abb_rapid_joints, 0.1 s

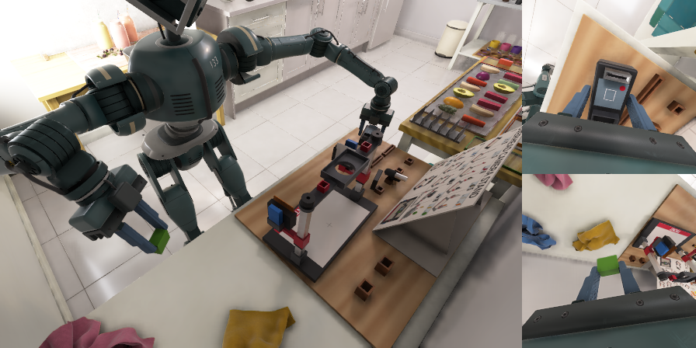R joints 116 74 -92 103 105 -82 -4, 477 -333 1114, 40 29 -87, -58 81 0, 34. L joints 81 78 -97 75 92 -74 -75, 417 565 831, 0 0 -100, 95 31 0, 64. Torso joints 360. Base. Camera 803 -380 1544, -52 47 -71, 67 74 0
T_ROB_R: MoveAbsJ [116.4,73.8,-91.8,102.8,105.2,-81.5,-4.1], vmax, fine, tool0;
T_ROB_R: g_MoveTo 34.3;
T_ROB_L: MoveAbsJ [81.3,78.4,-97.4,75.3,92.3,-74.3,-74.9], vmax, fine, tool0;
T_ROB_L: g_MoveTo 64.5;
Set_torso [360.2];
Set_base [0.0,0.0,0.0];

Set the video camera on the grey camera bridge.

T_ROB_R: g_MoveTo 25.6;
T_ROB_L: g_MoveTo 50.2;
